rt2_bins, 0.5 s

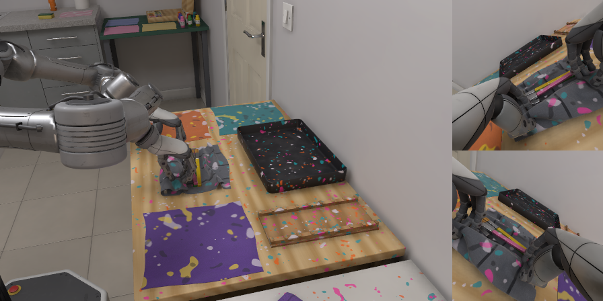R 571 -80 835, 0 9 -100, 100 0 0, 15, tips 16 35 135, 25 66 136, 7 66 136, -11 66 132. L 567 75 833, 0 -9 -100, -100 0 0, 12, tips 16 -36 134, 25 -64 135, 7 -65 135, -11 -60 131. Base. Camera 524 -1008 1427, 17 85 -49, 97 -22 -4

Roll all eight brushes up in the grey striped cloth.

0 128 128 128 128 128 128 255 129 135 129 128 119 128 128 120 128 128 120 128 128 128 128 128 128 128 254 129 114 124 126 136 126 128 131 127 128 129 128 128 128 128
